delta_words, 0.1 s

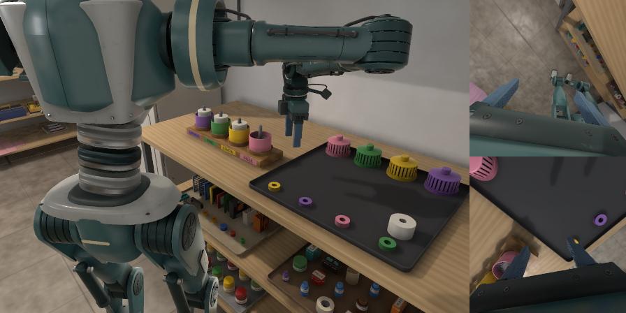R 164 372 853, 0 100 0, 12 0 -99, 72. L -510 245 976, 0 100 0, 99 0 -17, 110. Base. Camera 502, -1 45 89, 100 2 0

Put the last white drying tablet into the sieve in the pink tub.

R right 32 down 8 near 43 tipaway 0 L tipaway 0 B500500500
